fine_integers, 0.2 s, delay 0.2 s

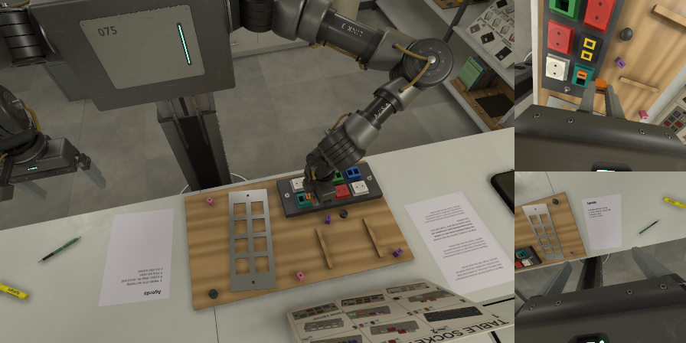R 367 -202 428, 0 0 -100, 0 -100 0, 110. L 354 357 121, 1 0 -100, 99 10 1, 19. Base. Camera 745 130 935, -54 7 -84, 20 98 -4
36684,-20217,42846,-31412,-3,16,11000,35403,35694,12070,21040,23293,75,1876,0,0,0

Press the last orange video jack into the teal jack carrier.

36678,-20189,42840,-31412,-5,6,11000,31448,32866,10051,22262,22226,22,891,1,4,4
